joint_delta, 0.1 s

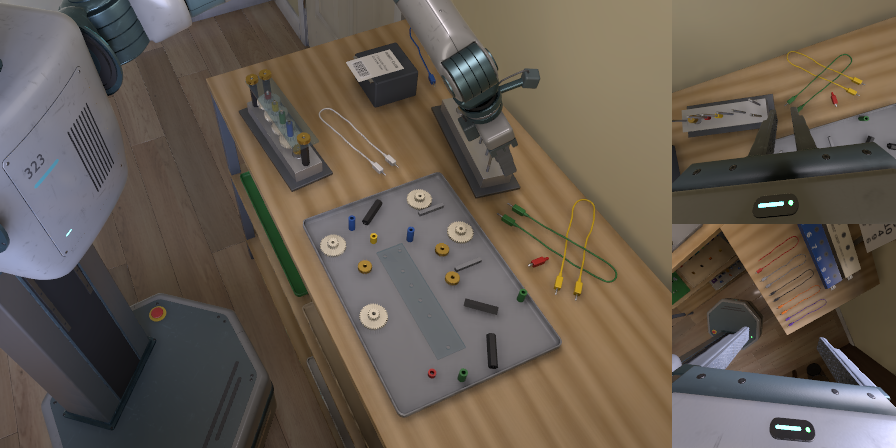R joints 22 131 -8 117 131 -87 15, 332 -502 1228, 0 0 -100, 0 -100 0, 128. L joints 102 46 -117 95 -109 67 85, 729 371 927, 37 21 -91, 49 -87 0, 26. Torso joints 697. Base. Camera 643 -458 1789, -17 57 -80, 97 26 -2

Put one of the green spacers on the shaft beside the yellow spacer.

R501499498502499501501500 L472417504455499495545500 T501 B500500500
